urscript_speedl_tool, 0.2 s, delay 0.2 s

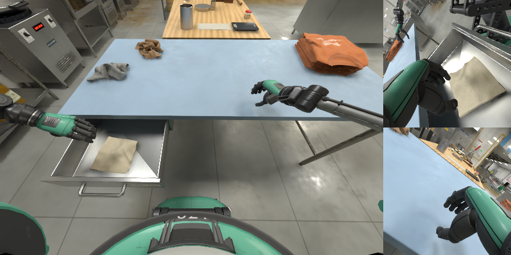R 296 411 437, -13 93 33, -13 -35 93, 45, tips 15 17 124, 21 77 125, 4 77 126, -13 77 122, -28 79 109. L -435 457 249, 13 98 12, -98 11 16, 45, tips 15 -17 125, 21 -77 126, 4 -77 126, -12 -77 122, -27 -80 110. Base. Head 0 48. Camera 1265, 0 83 55, 100 0 0

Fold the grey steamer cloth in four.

speedl(in_tool([0.000, 0.000, 0.000, 0.00, 0.00, 0.00]), a=5) # right
rq_move(134) # right
set_thumb([0.000, 0.000, 0.000]) # right
set_index([0.000, 0.000, 0.000]) # right
set_middle([0.000, 0.000, 0.000]) # right
set_ring([0.000, 0.000, 0.000]) # right
set_little([0.000, 0.000, 0.000]) # right
speedl(in_tool([-0.012, -0.018, -0.038, -0.05, 0.00, -0.10]), a=5) # left
rq_move(135) # left
set_thumb([0.000, 0.000, 0.000]) # left
set_index([0.000, 0.000, 0.000]) # left
set_middle([0.000, 0.000, 0.000]) # left
set_ring([0.000, 0.000, 0.000]) # left
set_little([0.000, 0.000, 0.000]) # left
set_base([0.000, 0.000, 0.00])
set_head([0.00, 0.00])
